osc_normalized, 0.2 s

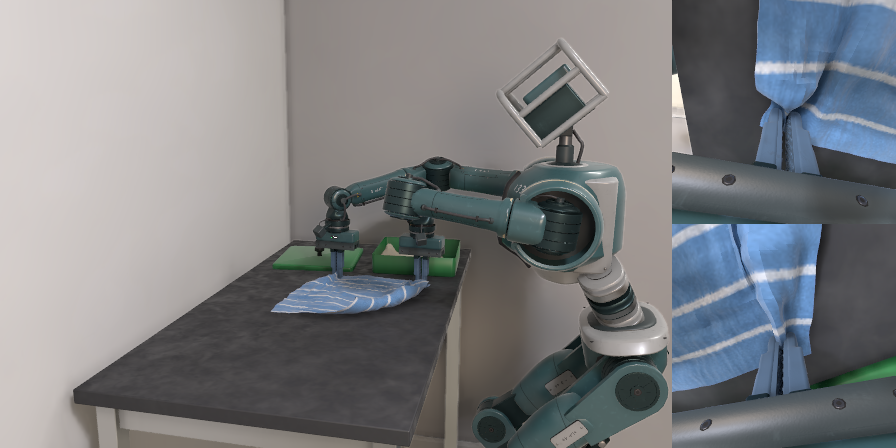R 597 -131 793, 1 1 -100, 100 -9 1, 2. L 363 -114 793, 0 -1 -100, 100 -9 0, 6. Base. Camera 95 1590 1300, 28 -94 -20, -96 -28 -1

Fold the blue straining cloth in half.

[0.004, -0.003, 0.028, 0.000, 0.000, 0.000, 0.92, 0.001, 0.006, 0.029, 0.006, 0.004, 0.002, 0.89, 0.000, 0.000, 0.000]
